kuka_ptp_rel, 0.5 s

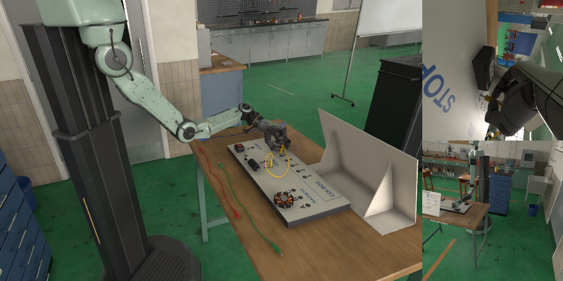R joints -60 29 65 -63 -76 9, 577 420 60, 50 -69 -53, 81 59 0, 0, tips 23 48 129, 24 72 131, 8 54 76, -14 52 67. Torso joints 680. Base. Camera 758 -650 700, -40 78 -48, 90 43 -5

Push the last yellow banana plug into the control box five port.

PTP_REL {A1 0.00, A2 -0.05, A3 0.92, A4 0.19, A5 -0.38, A6 -0.76}
SET_thumb({thumb_x 1.9, thumb_y 9.1, thumb_z -6.3})
SET_index({index_x 2.6, index_y -8.1, index_z -6.1})
